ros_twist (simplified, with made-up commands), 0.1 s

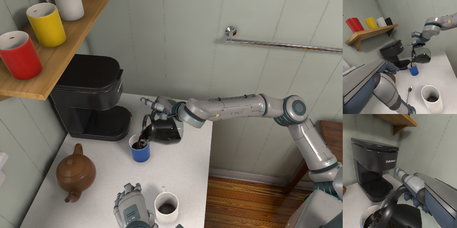R 687 -26 1109, 42 30 -86, 79 -59 18, 0, tips 65 96 80, 21 34 69, 5 28 58, -11 25 51, -26 28 52. L 469 253 1173, 13 -36 -93, -89 36 -26, 93, tips 15 10 122, 21 -103 119, 4 -105 123, -13 -106 119, -28 -102 98. Camera 239 427 1870, 41 -51 -76, -78 -62 0

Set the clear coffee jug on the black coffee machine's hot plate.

right_twist: {linear: {x: -0.007, y: -0.010, z: -0.008}, angular: {x: 0.08, y: -0.05, z: 0.00}}
right_gripper: {position: 0.000}
right_thumb: {thumb_x: 0.000, thumb_y: 0.000, thumb_z: 0.000}
right_index: {index_x: 0.000, index_y: 0.000, index_z: 0.000}
right_middle: {middle_x: 0.000, middle_y: 0.000, middle_z: 0.000}
right_ring: {ring_x: 0.000, ring_y: 0.000, ring_z: 0.000}
right_little: {little_x: 0.000, little_y: 0.000, little_z: 0.000}
left_twist: {linear: {x: 0.000, y: 0.000, z: 0.000}, angular: {x: 0.00, y: 0.00, z: 0.00}}
left_gripper: {position: 0.093}
left_thumb: {thumb_x: 0.000, thumb_y: 0.000, thumb_z: 0.000}
left_index: {index_x: 0.000, index_y: 0.000, index_z: 0.000}
left_middle: {middle_x: 0.000, middle_y: 0.000, middle_z: 0.000}
left_ring: {ring_x: 0.000, ring_y: 0.000, ring_z: 0.000}
left_little: {little_x: 0.000, little_y: 0.000, little_z: 0.000}
